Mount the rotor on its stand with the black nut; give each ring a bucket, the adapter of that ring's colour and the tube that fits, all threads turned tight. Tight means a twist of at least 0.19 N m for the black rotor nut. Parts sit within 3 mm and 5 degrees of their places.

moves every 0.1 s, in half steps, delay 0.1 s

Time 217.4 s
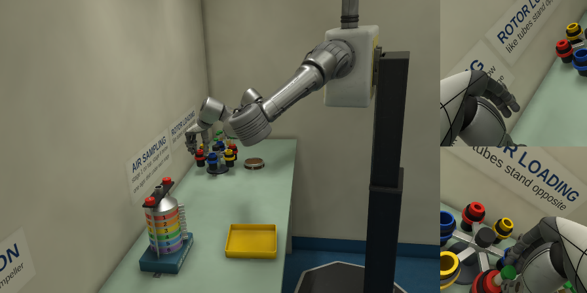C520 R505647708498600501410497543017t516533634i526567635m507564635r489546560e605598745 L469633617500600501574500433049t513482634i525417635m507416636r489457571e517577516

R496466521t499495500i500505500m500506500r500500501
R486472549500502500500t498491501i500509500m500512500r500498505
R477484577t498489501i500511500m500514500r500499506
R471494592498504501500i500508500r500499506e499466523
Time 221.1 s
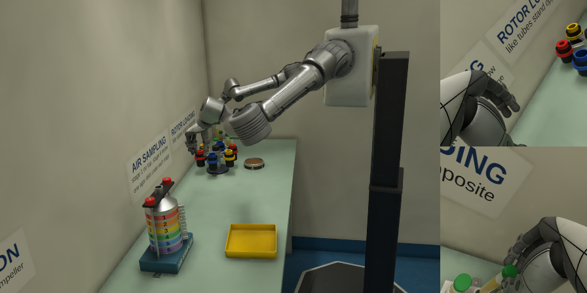C520 R485640764500600500413500549014t516536633i526567635m506565634r489545562e597579752 L469633617500600501574500433049t513482634i525417635m507416636r489457571e517577515

R481422433499494498500t500515495
R474442414499492498500t500515495
R469464400500492500500t500515495
R468482399500492500500t500515495
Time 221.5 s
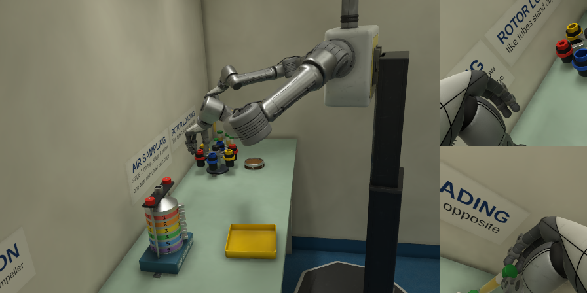C520 R481624751500600500410500544014t516536633i526567635m506565634r489546561e593573753 L469633617500600500574500433049t513482634i525417635m507416636r489457571e517577515

R468492394500492500500t500515495e446504461
R469494396500492500500t500515495e447502459
R468492394500492500500t500514496e444502453
R469494396499492498500t500514496
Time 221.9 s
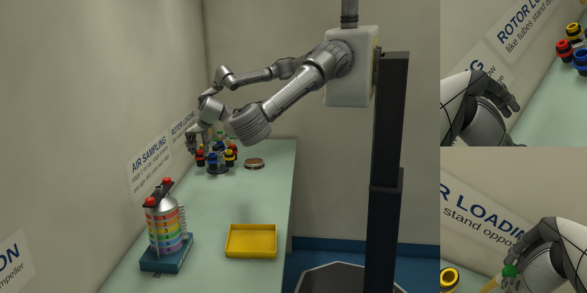C520 R474621730500600500408500539014t516536633i526567635m506565634r489546561e584573746 L469633617500600501574500433049t513482634i525417635m507416636r489457571e517577515

R469496396500492500500t499515495
R469500396500494500500t499515495
R471508404498494501500t499515495m500495498
R476520417498494501500t499515495e460508445
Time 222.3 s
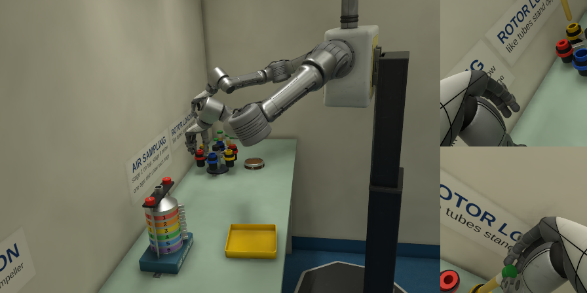C520 R467621708501600500406501534014t516536633i526567635m506565634r489546561e573575735 L469633617500600500574500433049t513482634i525417635m507416636r489457571e517577515

R485528442t499515495
R494528469501498502500t499515495
R499522489t499515495
Rt499515495
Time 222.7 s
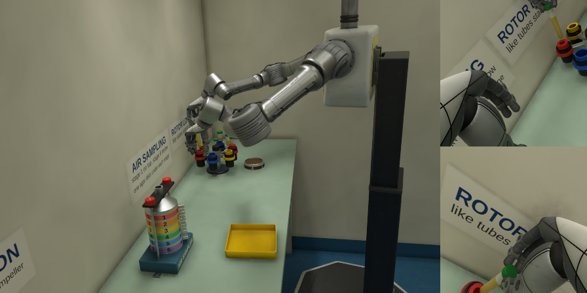C520 R462626695501600500405501532014t516536633i526567635m506565634r489546561e567577727 L469633617500600501574500433049t513482634i525417635m507416636r489457571e517577515

Rt499515495
Rt499515495
R504498500t499515495
R504500500t499515495
R504504500t499515495
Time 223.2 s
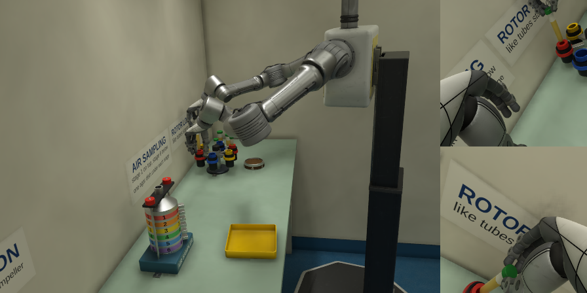C520 R462628694500600500405500532014t516536633i526567635m506565634r489546561e567578726 L469633617500600501574500433049t513482634i525417635m507416636r489457571e517577515

R504508500t499515495
R504514500t499515495i498490497
R503520501t499515495
R503528501t498515495
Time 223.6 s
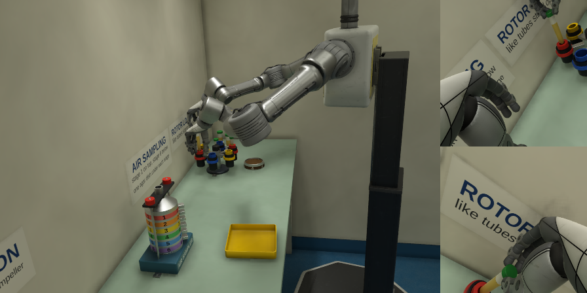C520 R462631694500600500405500532014t516536633i526566635m506565634r489546561e568579726 L469633617500600501574500433049t513482634i525417635m507416636r489457571e517577515

R505534502t498515495
R505542502t498515495
R506546503499500503500t498515495
R506546503t498515495
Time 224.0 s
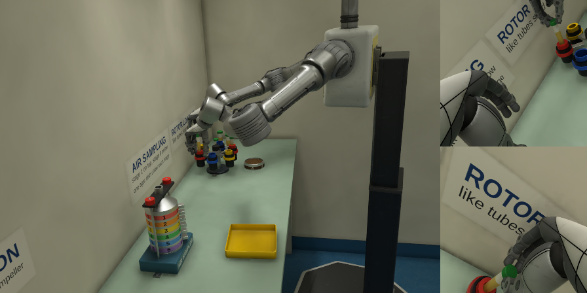C520 R462639694500600500405500532014t516536633i526566635m506565634r489546561e568583724 L469633617500600501574500433049t513482634i525417635m507416636r489457571e517577515

R505542502499500503500t498515495
R504536500t498515495e500512488
R505524502t498515495
R504508503t498515495
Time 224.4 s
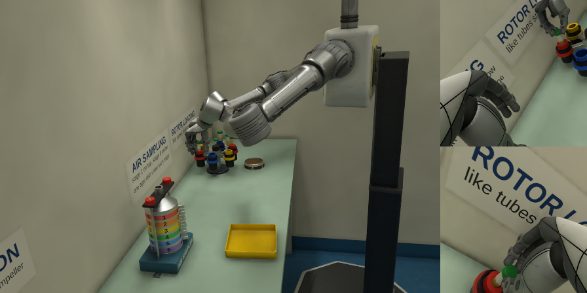C520 R463647694499600500405499531014t516536633i526566635m506565634r489546561e570587722 L469633617500600501574500433049t513482634i525417635m507416636r489457571e517577515

Rt498515495
Rt498515495
Rt498515495
Rt499507498i499495499m500498500
Rt500499500i500499500m500499500
R503496501i500501500m500501500
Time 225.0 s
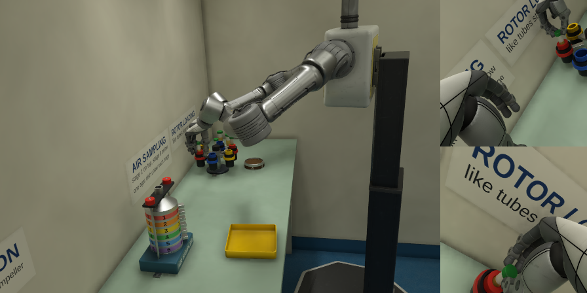C520 R463648694499600500405499531015t516536634i526567635m506566635r489546561e570588722 L469633617500600501574500433049t513482634i525417635m507416636r489457571e517577515

R504494503
R504486503t500500499i500501500m500502500
R506470503t500499500i500501500
R515466519t499495500i500505500m500505500
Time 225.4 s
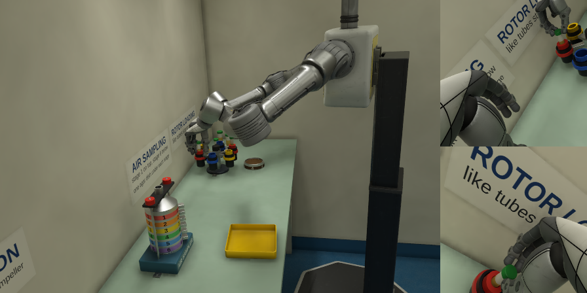C520 R463646695499600500405499532018t516534633i526568635m506567635r489546561e570587722 L469633617500600501574500433049t513482634i525417635m507416636r489457571e517577516

R530474550t498491500i500509499m500509500r500498505
R546490577t498489501i499511500m500512501r500499506
R554502591t498488500i499511500m500512500r500499506e551496563
R556510595t498490500i500510500m500510500r500499506e555494561
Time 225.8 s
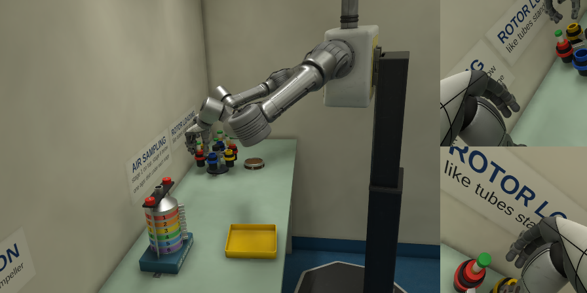C520 R469642706499600500405499532038t514524634i526578635m507578635r489545566e576586731 L469633617500600501574500433049t513482634i525417635m507416636r489457571e517577515

R556514595t499493500m500507500e556494555
R556514595499502498500i500503500r500499503e555496549
R556514595e556494547
R556514595r500500501e554492543
